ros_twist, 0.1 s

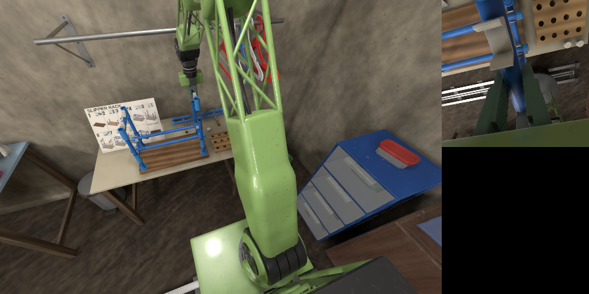R 806 48 391, 0 0 -100, 0 -100 0, 19. Base. Camera 14 169 890, 62 -22 -75, -33 -95 0

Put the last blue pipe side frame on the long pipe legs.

twist: {linear: {x: -0.002, y: -0.004, z: -0.061}, angular: {x: 0.00, y: 0.00, z: 0.00}}
gripper: {position: 0.000}
cmd_vel: {linear: {x: 0.000, y: 0.000}, angular: {z: 0.00}}
